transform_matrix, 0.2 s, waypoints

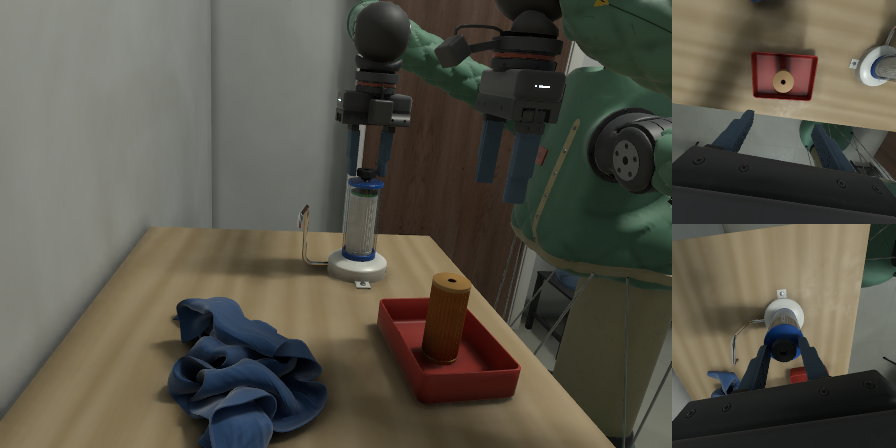R 633 327 185, 0 0 -100, -98 -20 0, 41. L 511 569 231, 0 0 -100, -1 -100 0, 81. Base. Camera 728 1070 339, -7 -94 -32, -100 4 8
right matrix: 0.202 -0.979 0.003 0.633 -0.979 -0.202 0.002 0.327 -0.001 -0.003 -1.000 0.185; gripper: 0.041
left matrix: 1.000 -0.008 -0.001 0.511 -0.008 -1.000 0.000 0.569 -0.001 0.000 -1.000 0.231; gripper: 0.081
base: 0.000 0.000 0.000

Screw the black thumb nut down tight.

right matrix: 0.630 -0.776 0.000 0.632 -0.776 -0.630 0.002 0.328 -0.001 -0.001 -1.000 0.185
left matrix: 1.000 -0.008 0.000 0.511 -0.008 -1.000 -0.002 0.569 0.000 0.002 -1.000 0.231
